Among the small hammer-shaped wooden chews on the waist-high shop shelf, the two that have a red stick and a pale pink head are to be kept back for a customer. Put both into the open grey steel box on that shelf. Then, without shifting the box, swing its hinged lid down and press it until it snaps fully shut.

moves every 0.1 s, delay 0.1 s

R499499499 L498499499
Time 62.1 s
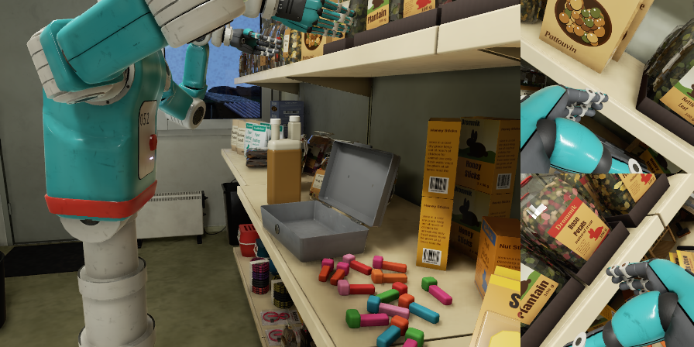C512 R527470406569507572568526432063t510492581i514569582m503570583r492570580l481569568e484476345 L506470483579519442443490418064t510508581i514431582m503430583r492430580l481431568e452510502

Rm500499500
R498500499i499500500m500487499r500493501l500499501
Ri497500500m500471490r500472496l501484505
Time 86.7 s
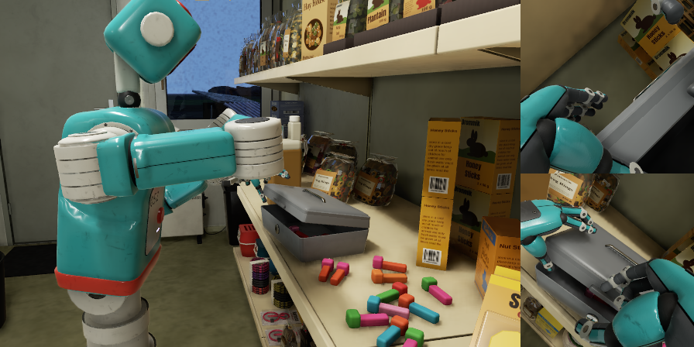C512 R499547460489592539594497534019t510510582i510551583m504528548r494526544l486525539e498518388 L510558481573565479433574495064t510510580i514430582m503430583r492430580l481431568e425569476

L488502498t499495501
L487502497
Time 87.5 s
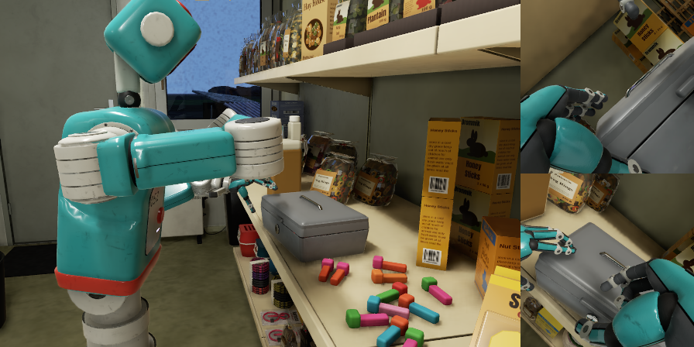C512 R499547460489592539594497534019t510510582i510551583m504528548r494526544l486525539e498518388 L502564480572567479431573495064t509508581i514430582m503430582r492430580l481431568e417567470

L498510499
L498509499
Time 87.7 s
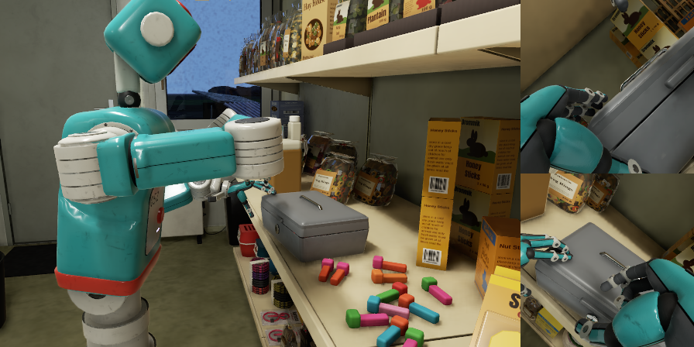C512 R499547460489592539594497534019t510510582i510551583m504528548r494526544l486525539e498518388 L502567480571567479431572495064t509508581i514430582m503429582r492428580l481431568e416567468

L499509499m499503501r500503501
L500509499i500504501m499506502r500506502e500500500
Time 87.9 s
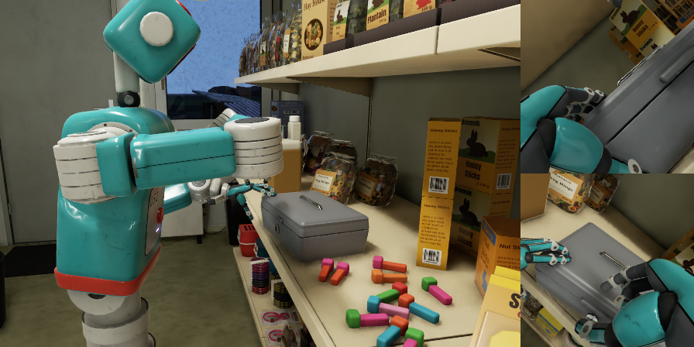C512 R499547460489592539594497534019t510510582i510551583m504528548r494526544l486525539e498518388 L501569480572567479431573495064t509508581i514426580m503424581r492424578l481431567e416567467

L500508499m499509503r500509503e500499502
Li500508503m499512503r499511504
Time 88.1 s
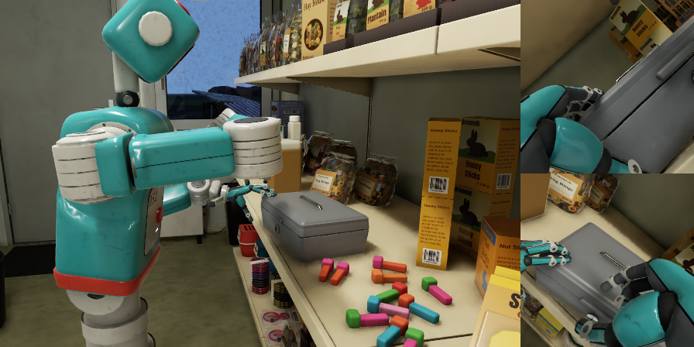C512 R499547460489592539594497534019t510510582i510551583m504528548r494526544l486525539e498518388 L501569480572566479432573495064t510508581i514424580m503422580r492422577l481430567e416567467

Li500510504m498515503r499513504
Li500512505m498517504r499514505l501502501
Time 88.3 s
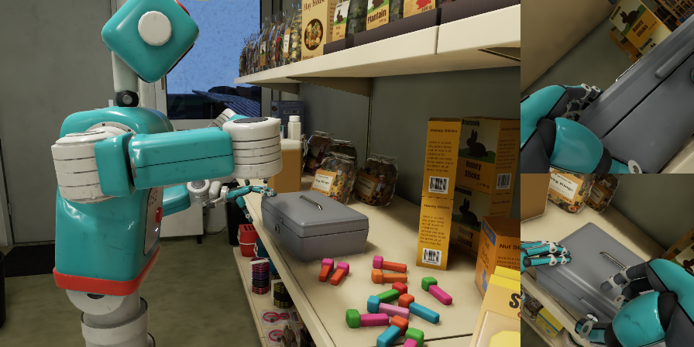C512 R499547460489592539594497534019t510510582i510551583m504528548r494526544l486525539e498518388 L501570480573566480432573495064t510508581i514424579m504421580r492421577l481430567e416567467

Li499513505m498518504r499515505
Li499514505m499520504r499517505
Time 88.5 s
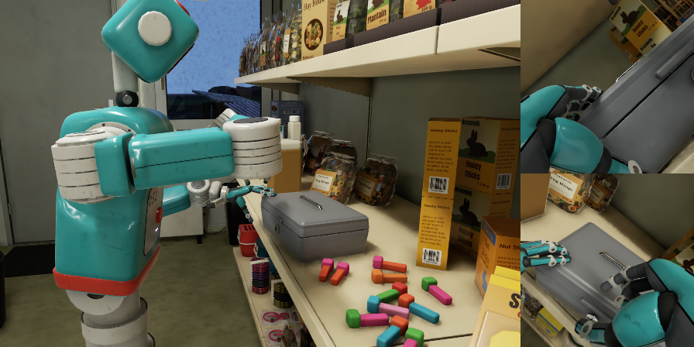C512 R499547460489592539594497534019t510510582i510551583m504528548r494526544l486525539e498518388 L501570480573566480432574495064t510508581i514424579m503422580r492422577l481430567e416567467

R499499500 Li499515505m499521504r499518505l501502501
R499499501 Li499516505m499522503r499520505l501503502
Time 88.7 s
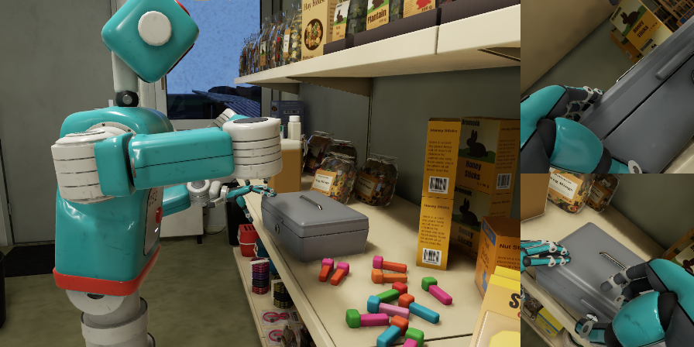C512 R499547460489592539594497534019t510510582i510551583m504528548r494526544l486525539e498518388 L501569480573565480433574496064t510508581i514426580m503423581r492423578l481431567e416567467

Li500516505m499523503r499521505
Li500517505m499524503r500522505
